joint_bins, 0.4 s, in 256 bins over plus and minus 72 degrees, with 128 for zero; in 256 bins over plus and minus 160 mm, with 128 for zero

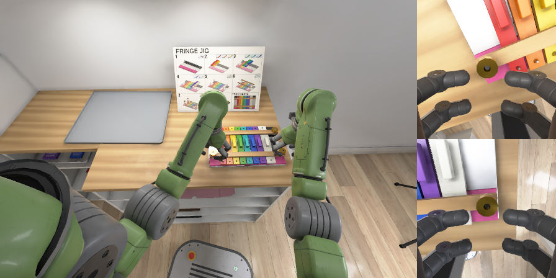R joints -1 1 67 50 107 163 -173, 539 -187 73, 0 0 -100, 21 -98 0, 33, tips 19 -25 131, 18 25 130, -18 25 131, -18 -25 131. L joints -15 -23 92 46 63 -152 159, 465 93 73, 0 0 -100, -17 -99 0, 34, tips 19 25 130, 18 -25 130, -18 -24 130, -18 25 131. Torso joints 628. Base. Camera 105 17 666, 58 14 -81, 24 -97 0

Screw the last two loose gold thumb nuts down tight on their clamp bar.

128 129 125 130 128 128 132 69 128 128 128 128 128 128 128 128 128 128 128 128 128 128 126 129 127 130 127 70 128 128 128 128 128 128 128 128 128 128 128 128 128 128 128 128
